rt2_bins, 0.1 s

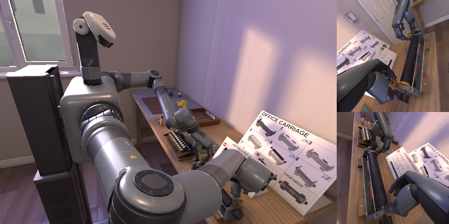R 500 -328 100, -1 -1 -100, 69 72 -2, 26, tips 16 24 124, 25 67 125, 6 67 124, -13 40 67. L 495 -93 100, 3 1 -100, -73 68 -1, 27, tips 16 -27 123, 26 -72 125, 6 -70 126, -13 -40 67. Base. Camera 89 -659 630, 33 85 -41, 94 -34 5

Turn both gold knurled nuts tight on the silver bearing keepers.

0 130 122 127 128 128 128 198 127 127 128 128 128 128 128 128 128 128 128 128 133 120 128 128 128 128 194 128 128 128 128 130 128 128 128 128 128 128 128 128 128 128
